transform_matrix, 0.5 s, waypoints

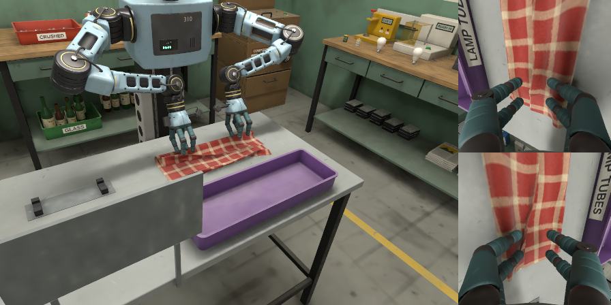R 379 -108 58, 42 0 -91, 91 0 42, 36, tips 19 -26 131, 19 26 131, -19 26 131, -19 -26 131. L 381 125 59, 42 0 -91, -91 0 -42, 36, tips 18 26 131, 19 -26 131, -19 -26 131, -19 27 131. Base. Camera 1205 -506 673, -67 48 -56, 54 84 6
right matrix: -0.002 0.909 0.418 0.379 1.000 0.003 -0.001 -0.108 -0.002 0.418 -0.909 0.058; gripper: 0.036; thumb: 0.019 -0.026 0.131; index: 0.019 0.026 0.131; middle: -0.019 0.026 0.131; ring: -0.019 -0.026 0.131
left matrix: 0.002 -0.908 0.419 0.381 -1.000 -0.002 0.001 0.125 0.000 -0.419 -0.908 0.059; gripper: 0.036; thumb: 0.018 0.026 0.131; index: 0.019 -0.026 0.131; middle: -0.019 -0.026 0.131; ring: -0.019 0.027 0.131
base: 0.000 0.000 0.000

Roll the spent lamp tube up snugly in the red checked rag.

right matrix: -0.001 0.663 0.749 0.363 1.000 0.005 -0.003 -0.099 -0.006 0.749 -0.663 0.068
left matrix: 0.001 -0.661 0.750 0.365 -1.000 -0.006 -0.003 0.117 0.006 -0.750 -0.661 0.070; thumb: 0.018 0.027 0.131; middle: -0.019 -0.027 0.130
